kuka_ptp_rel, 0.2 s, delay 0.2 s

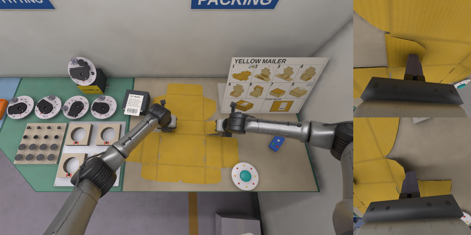R joints 44 53 -90 102 41 -52 81, 417 -275 50, 22 8 -97, -25 -96 -13, 0. L joints 37 5 -65 62 47 -71 33, 481 -31 22, -6 -22 -97, -24 -94 23, 0. Torso joints 512. Base. Head -11 69. Camera 215 -11 835, 36 -7 -93, -20 -98 0

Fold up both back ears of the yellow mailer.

R: PTP_REL {A1 3.11, A2 -1.29, A3 -2.10, A4 -1.49, A5 10.16, A6 1.44, A7 -5.68}
R: GRIP(0.1)
L: PTP_REL {A1 0.02, A2 0.02, A3 -0.02, A4 0.28, A5 -0.10, A6 -0.20, A7 0.27}
SET_torso({t1 -1.7})
